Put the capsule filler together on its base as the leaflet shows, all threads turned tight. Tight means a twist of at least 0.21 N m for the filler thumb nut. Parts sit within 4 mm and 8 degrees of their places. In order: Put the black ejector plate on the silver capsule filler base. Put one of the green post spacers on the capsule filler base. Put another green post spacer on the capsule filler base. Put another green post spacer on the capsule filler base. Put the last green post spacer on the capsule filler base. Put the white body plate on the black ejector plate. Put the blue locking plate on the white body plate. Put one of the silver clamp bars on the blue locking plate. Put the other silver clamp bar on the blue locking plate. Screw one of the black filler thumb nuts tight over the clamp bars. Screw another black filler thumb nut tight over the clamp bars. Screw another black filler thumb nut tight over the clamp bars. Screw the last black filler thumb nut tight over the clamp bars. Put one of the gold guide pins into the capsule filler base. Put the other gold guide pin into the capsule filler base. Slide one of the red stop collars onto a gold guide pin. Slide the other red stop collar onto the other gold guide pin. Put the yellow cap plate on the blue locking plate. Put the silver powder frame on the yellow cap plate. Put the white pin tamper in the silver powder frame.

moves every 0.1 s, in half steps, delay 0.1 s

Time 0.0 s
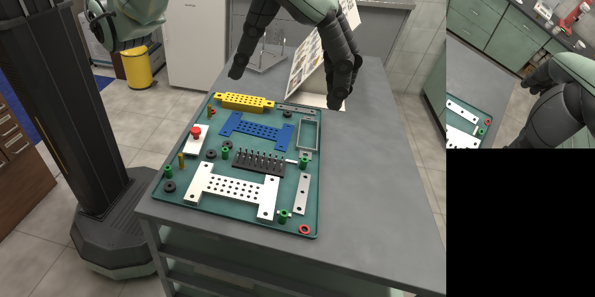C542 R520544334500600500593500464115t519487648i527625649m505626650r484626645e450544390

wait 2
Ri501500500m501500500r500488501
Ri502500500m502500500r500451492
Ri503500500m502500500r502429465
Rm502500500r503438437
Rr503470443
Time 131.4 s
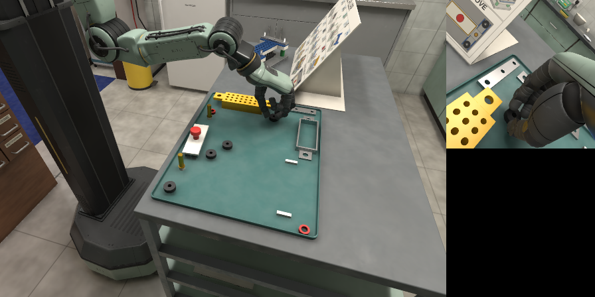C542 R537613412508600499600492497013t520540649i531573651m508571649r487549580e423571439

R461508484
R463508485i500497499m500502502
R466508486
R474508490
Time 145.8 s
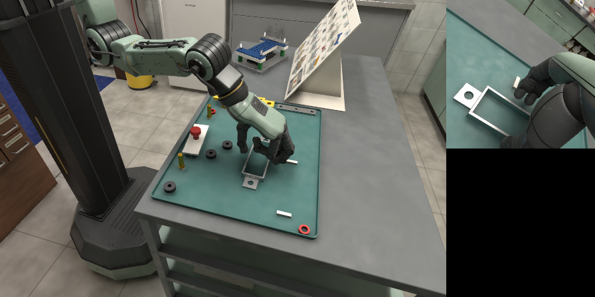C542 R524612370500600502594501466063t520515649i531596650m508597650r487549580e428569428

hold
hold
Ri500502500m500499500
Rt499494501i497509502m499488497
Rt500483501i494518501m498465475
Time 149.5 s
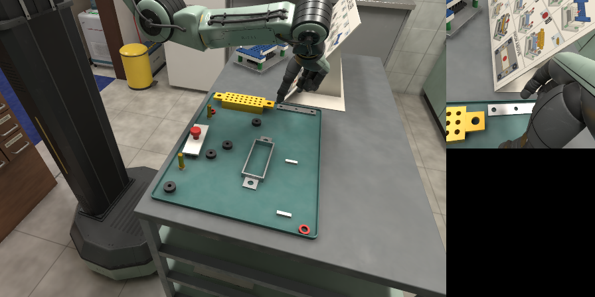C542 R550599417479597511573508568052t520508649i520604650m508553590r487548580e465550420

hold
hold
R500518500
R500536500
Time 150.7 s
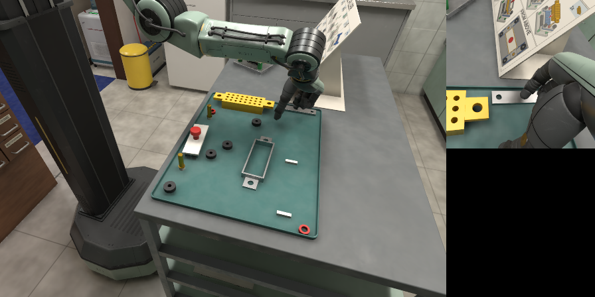C542 R550613417479597511573509568051t520508649i520604650m508553590r487548580e465550420

R493508480
R492506473
R490506467i498496500
R488506466
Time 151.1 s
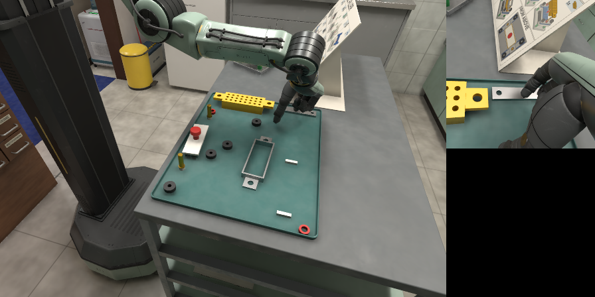C542 R549614413480597511573508568053t520508649i520607650m508553590r487548580e465550419

R487506468i499495500
R489506470
R491506477i499495501
R494506482
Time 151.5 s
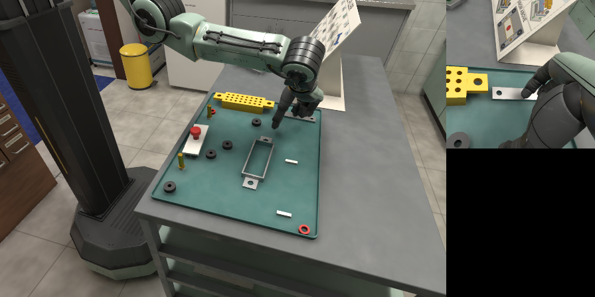C542 R547614406480597511573507568053t520508649i519606650m508553590r487548580e464549415

R497498489i499495501
R497488495
R500470500i500496500
R500456500i501500500
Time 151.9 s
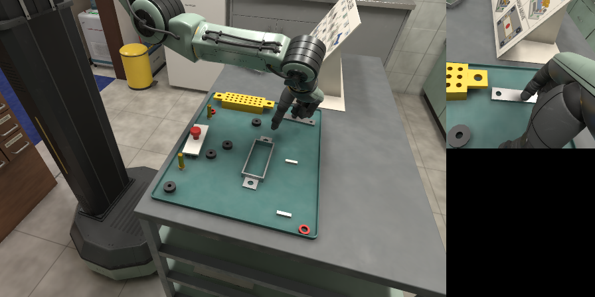C542 R546612405479597511573509568050t520508649i518602651m508553590r487548580e464549415

R500454500i501503499
R500464500
R500480500
Ri500501500
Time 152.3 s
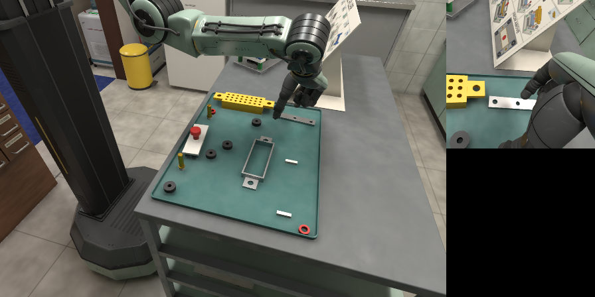C542 R546603405479597510573509568052t520508649i519604650m508553590r487548580e464549415

hold
hold
R501486502500496500500t500502500i500497500
R505474505499494498500t500504498i500494495
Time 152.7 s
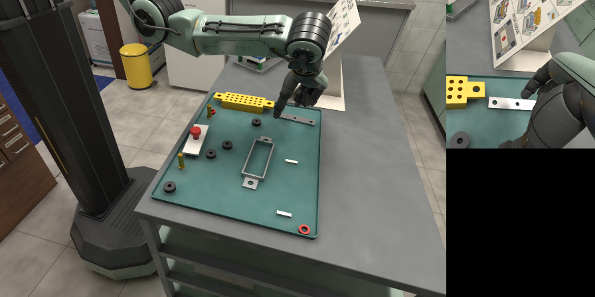C542 R546603405478597510573509568052t520508649i519605650m508553590r487548580e464549415

R510476511498488493500t500508492i501491489
R510484517496482491500t501511484i502490484
R514486520497476489500t502510482i502491485
R515490522497472485500t502508487i502491491
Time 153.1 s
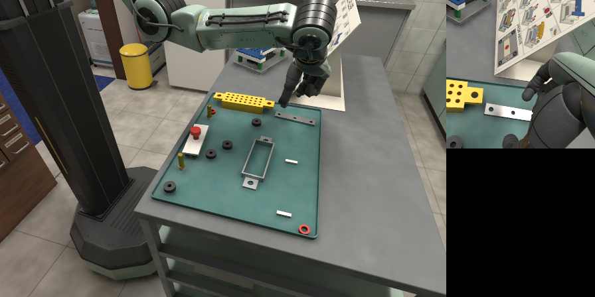C542 R549598407483598505565507575034t520519638i521592636m508553590r487548580e465548416

R517492525496470483500t501508494i501491496
R517496525496472485500t500505499i500497500
R516498520499476487500t500505500i500496500
R510504517500480490500t500502501i500499500
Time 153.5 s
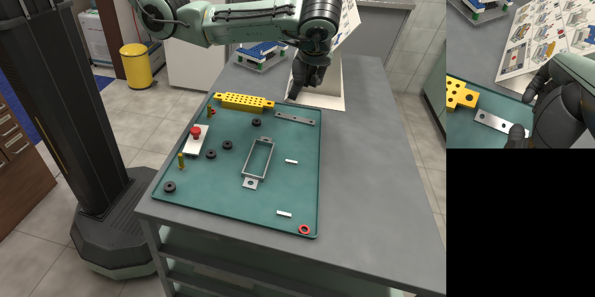C542 R553596412494600500548503588022t522527629i523584630m508553590r487548580e468547418

R508510510500486492500t500501499i501493498m500500498r500501499
R505516505499492494500t500499500i500499500m500500499r500501500
R503512503t500502499i500499500
R500504502500498500500t501504499i501497500r500500499
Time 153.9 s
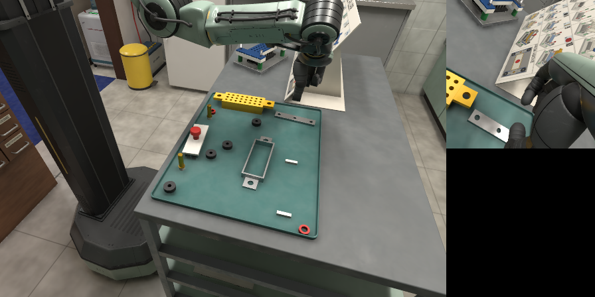C542 R555599414500600500540500592019t522528629i523580630m508553589r487549579e469546418

Rt501510497i501491497m500500497r500500496
Rt501501500i500501500m500500501r500499500
R500504500t500499501i499504501
R500518500m500500502r500500503
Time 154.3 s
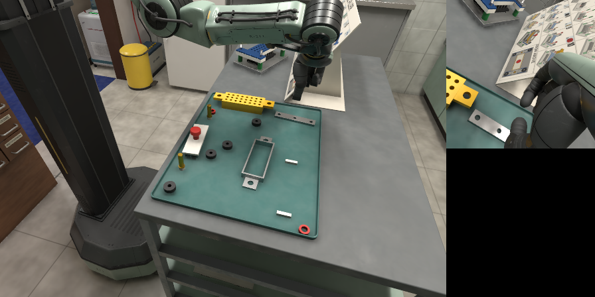C542 R555599414500600500539500592011t523534627i524577629m508553588r487548578e469546418

R500536498m500500501
R500558498
R500572498
R500570500
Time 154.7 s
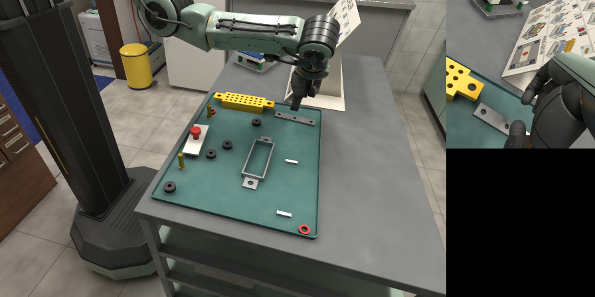C542 R555609414499600500539500592016t522532629i523581630m508553590r487549580e469546418

R500558500500502498500
R500542500
R500528500
R500514500
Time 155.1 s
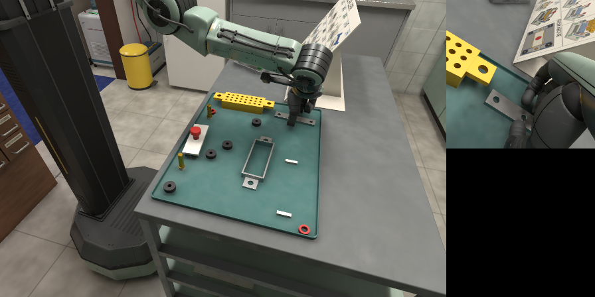C542 R555621414499600501540500592016t522532629i523581630m508553590r487549580e471544417

hold
hold
Rt500503500i500497501
Rt500505500i500496501
hold
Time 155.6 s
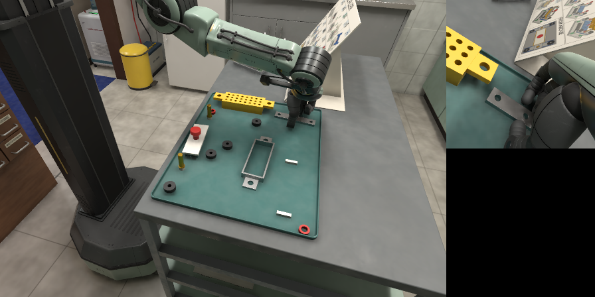C542 R555621414500600501540500592015t522532629i523580630m508553590r487549580e471544417

Rt500499500i501496501
Rt500497500i501496501
Rt500498500i500500501
Rt500506498i500496498m500500498r500500498
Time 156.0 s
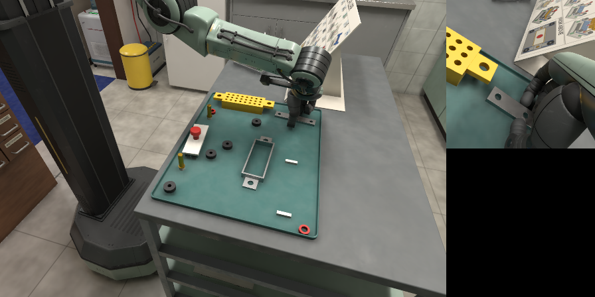C542 R555621414500600501540499592011t522534629i524575630m508553590r487549580e471544417

Rt501513495i501491495m500499496r500500496
Rt502516493i503486493
Rm500500496r500500496
Rt502516493i503485493m500500496r500500497
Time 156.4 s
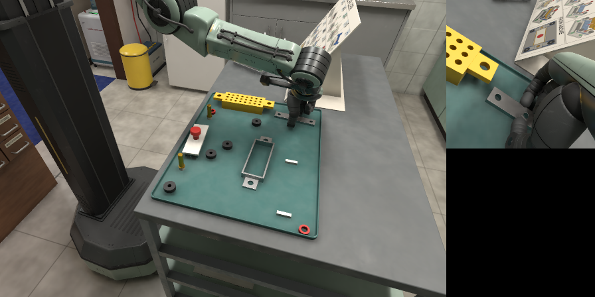C542 R555622414500600500540500592008t522536628i524574629m508552586r487549577e471544417

Rm500500496r500500497
R498494500m500500496r500500497
R500482500m500500496r500501497
R501462502
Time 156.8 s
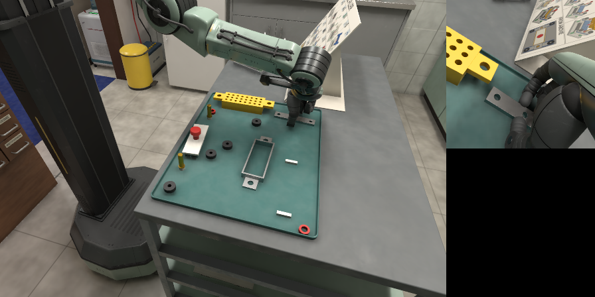C542 R555621414500600500540500592007t523537628i525574630m508552582r487549573e471544417

R499444506i502484492m500500496r500501497
R494430515
R491420527500502500500
R489420538500504500500m500502499r500501498
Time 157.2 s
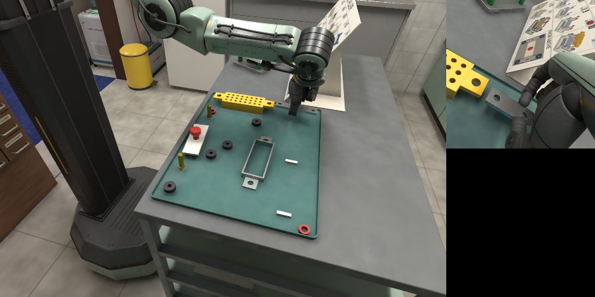C542 R554610416500600500540500592007t523537629i526574631m508552577r487550569e468547419

R486430548500506502500
R482442559501506502500
R477458577501508502500
R474472590501510502500
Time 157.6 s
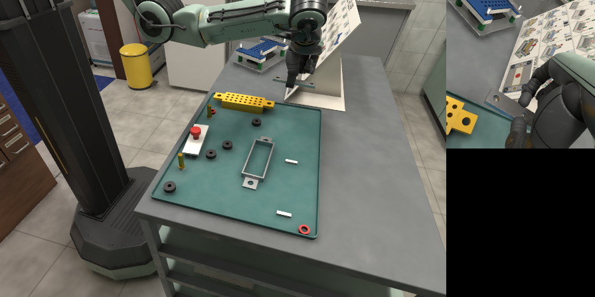C542 R551594426500600500544500590008t523537629i526574631m508554576r487551568e463553425

R470482598502510500500
R469488602502512500500
R469492604502512500500
R469496604502510500500
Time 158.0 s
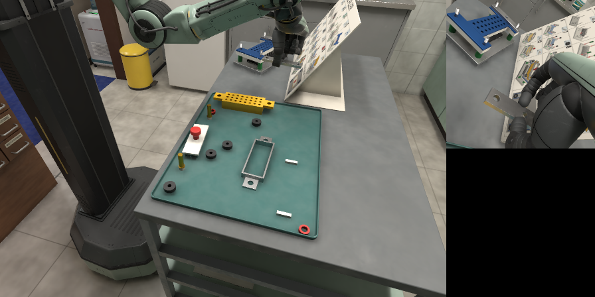C542 R545590447500600500551500586008t523537629i526574631m508554576r487551567e454560435

R469502604502510500500
R469506602500512500500
R469508602500512500500
R469510602502510500500
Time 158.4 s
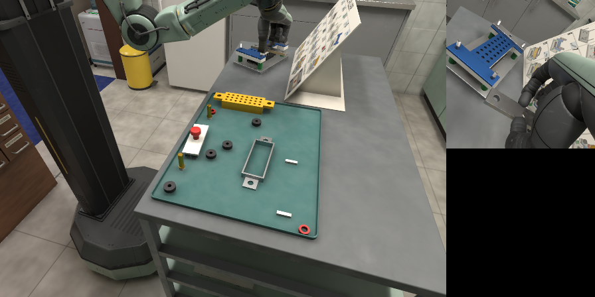C542 R538590470500600500559500581008t523537629i526574631m508554576r487551567e445565445

R470514600502510499500
R472516592502510499500
R475518578502508500500
R481518561502506500500
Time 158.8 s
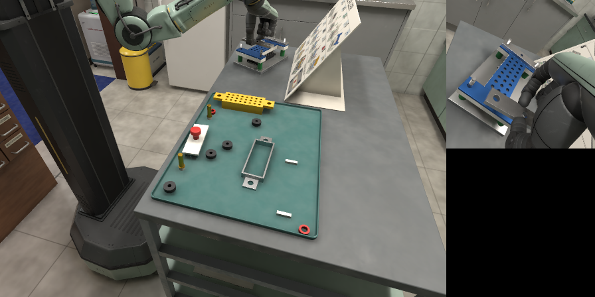C542 R532593491500600500565500576008t523537629i526574631m508554576r487551567e437568451

R486522540502504499500
R493520521
hold
R500500500500500500500
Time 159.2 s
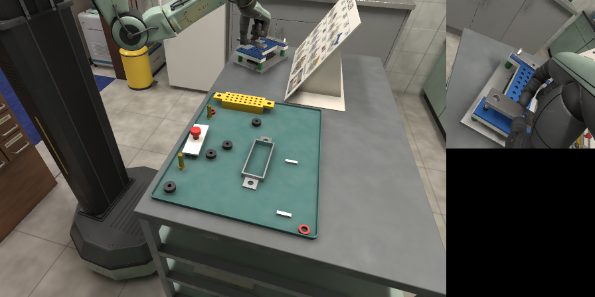C542 R529598501500600501568499574008t523537629i526574631m508554576r487551567e434569454

hold
hold
R500500500502504499500
R499500498503506495500
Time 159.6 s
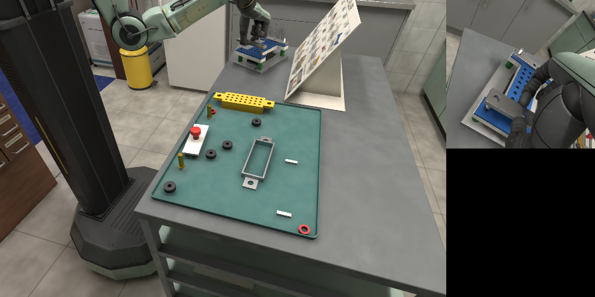C542 R529598501500600501568499573008t523537629i526574631m508554576r487551567e434569454

R499500498503506495500
R499502498503506495500
R500504498
R500508500
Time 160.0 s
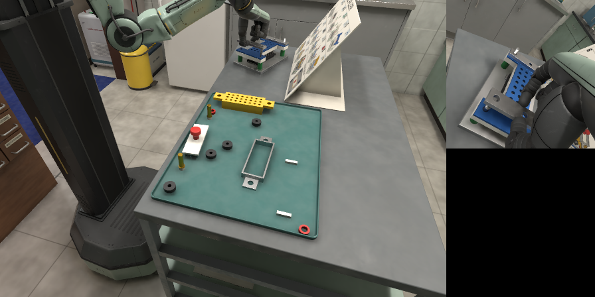C542 R529599501504600503571495570008t523537629i526574631m508554576r487551567e430570453

R500508500t503515493i501484491r500501500
R498510500
R500508500
R500510500
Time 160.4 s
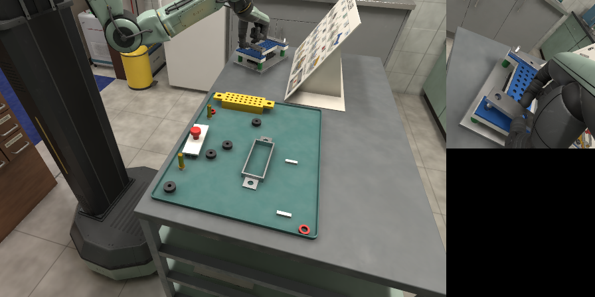C542 R529600501504600504571495570009t523536629i524574630m508554576r487552567e429570452

hold
hold
R498498500
R498486500
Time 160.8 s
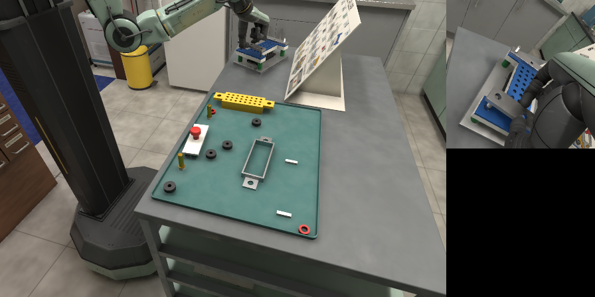C542 R529600501504600504571495570009t523536629i524574630m508554576r487552567e429570452

R500486500
R500492500
hold
hold
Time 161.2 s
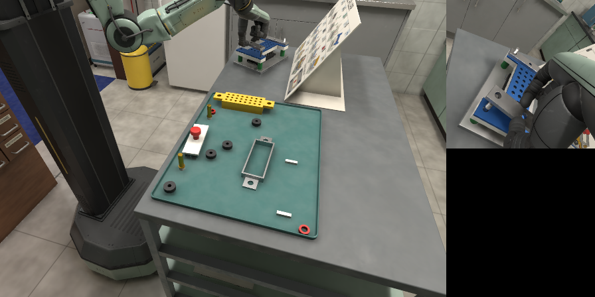C542 R529599501504600503571495570009t525536629i524573630m508554576r487552567e430570453

R502500500500496502500
R502500500497490503500
R502500500494486507500
R501500502494484507500t500516493i503485492
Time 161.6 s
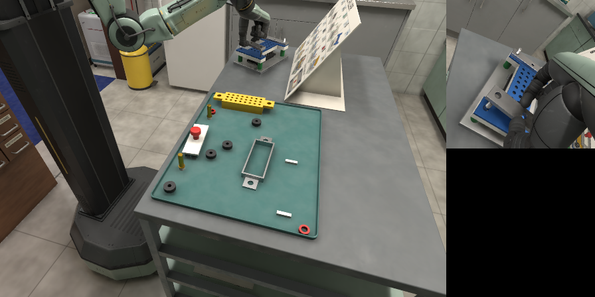C542 R529599501502600502568497574009t525536629i524573630m508554576r487552567e431569453

R501500502497486505500
R500500500497490503500
hold
hold
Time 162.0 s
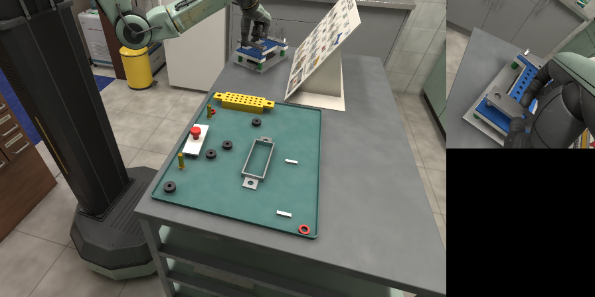C542 R529599501498600499561502579009t524536629i524573630m508554576r487552567e436568454

R500498500498502501500
R500500500497504503500
R500502500
R500506500
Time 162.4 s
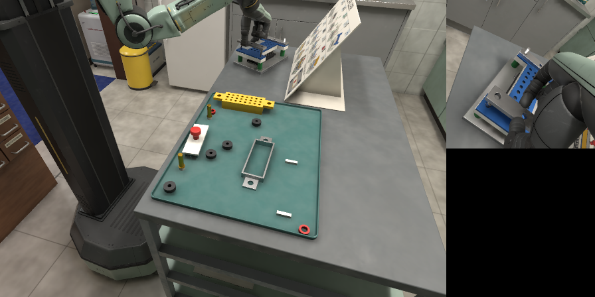C542 R529599501497600498562504578009t524536629i524573630m508554576r487552567e437568454

R498506500
R498506500
R500506500
R500506500t500516492
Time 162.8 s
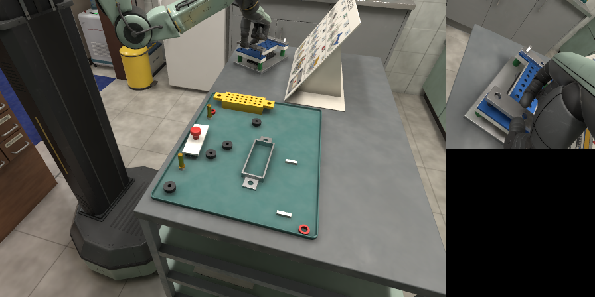C542 R529601501497600498562504578009t524536629i524573630m508554576r487552567e437568454

hold
hold
hold
R500510500
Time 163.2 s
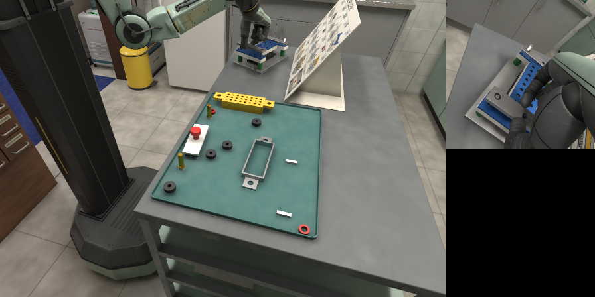C542 R529602501497600498562504578009t524536629i524573630m508554576r487552567e436568454

R500520500
R500522500
R500516500
R500510500
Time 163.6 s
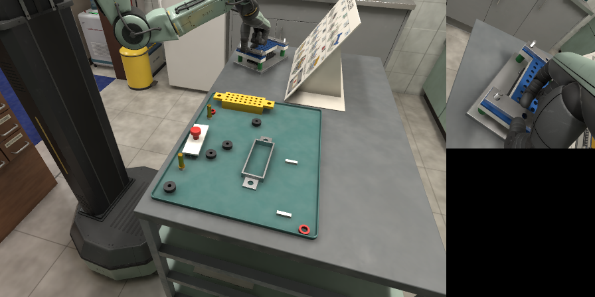C542 R529605501497600498562504578009t524536629i524573630m508554576r487552567e436568454

hold
hold
R498504501
R496502501
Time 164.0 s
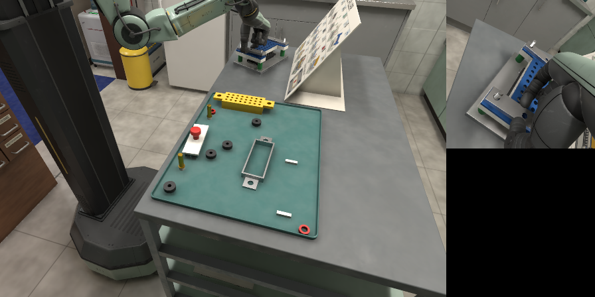C542 R529605501497600498562503578009t524536629i524573630m508554576r487552567e435568454

R496502501500500500500
R496502499
R499502498
Rt499516492
